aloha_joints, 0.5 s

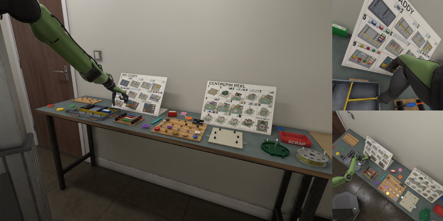R joints 17 39 55 -63 71, 450 -610 75, -2 -4 -100, 17 -98 4, 78, tips 15 0 124, 23 93 126, 6 93 125, -10 40 66. Torso joints 846. Base. Camera -792 -225 455, 80 -51 -32, -53 -85 3
[0.288, 0.683, 0.959, -1.095, 1.239, 0.81, 0.015, 0.000, 0.124, 0.023, 0.093, 0.126, 0.006, 0.093, 0.125, -0.010, 0.040, 0.066, 0.846, 0.000, 0.000, 0.000]

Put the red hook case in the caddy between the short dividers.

[0.282, 0.686, 0.960, -1.091, 1.244, 0.81, 0.015, 0.000, 0.124, 0.023, 0.093, 0.126, 0.006, 0.093, 0.125, -0.010, 0.041, 0.065, 0.846, -0.001, 0.000, -0.266]
